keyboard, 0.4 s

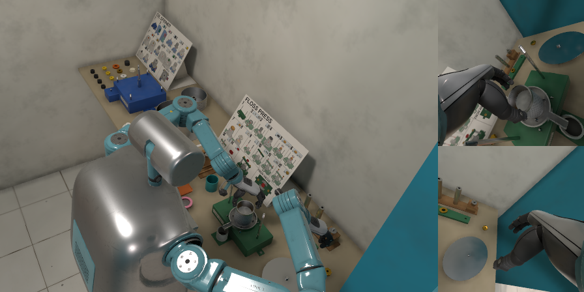R 366 986 658, 0 100 -2, 100 0 5, 80, tips 15 -1 124, 24 94 125, 7 94 125. L 212 1118 898, 1 100 0, -100 1 -4, 70, tips 15 -4 125, 24 -89 125, 6 -89 125. Base. Camera 1264, 7 68 73, 100 -10 0

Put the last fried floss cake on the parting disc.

L> a34 r27 w10 e10
